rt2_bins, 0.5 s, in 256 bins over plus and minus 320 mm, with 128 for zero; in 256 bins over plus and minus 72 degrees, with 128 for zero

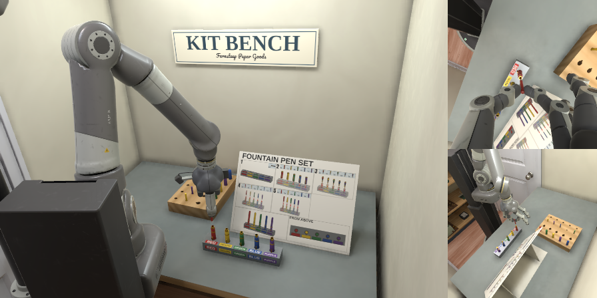R 346 -204 164, 7 1 -100, 98 19 7, 2, tips 0 -14 175, 30 95 176, 0 11 177, -30 94 176. Base. Camera -603 -364 875, 89 10 -45, 8 -100 -6

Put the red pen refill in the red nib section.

0 128 127 123 128 128 128 255 128 128 128 128 128 128 128 128 128 128 128 128 128 128 128
